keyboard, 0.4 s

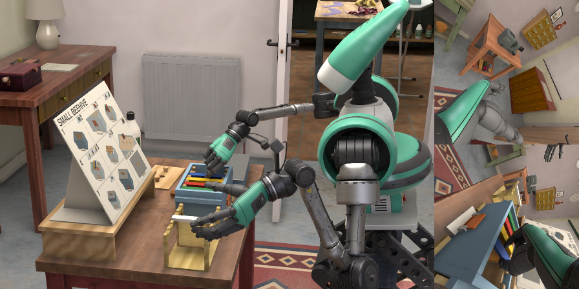R -27 836 1919, -60 79 10, -19 -3 -98, 13, tips 14 28 124, 15 66 125, 6 45 63, -10 43 56, -22 41 51. L -30 618 1248, -94 17 31, 23 -39 89, 96, tips 15 12 123, 21 -106 124, 4 -106 125, -13 -107 122, -28 -104 102. Base. Camera 952, 0 36 93, 100 0 0

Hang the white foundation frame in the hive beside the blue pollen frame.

R> a3 r29 s20 index 0 -1 0 middle 0 -2 7 ring 0 -1 3 little 1 -3 3
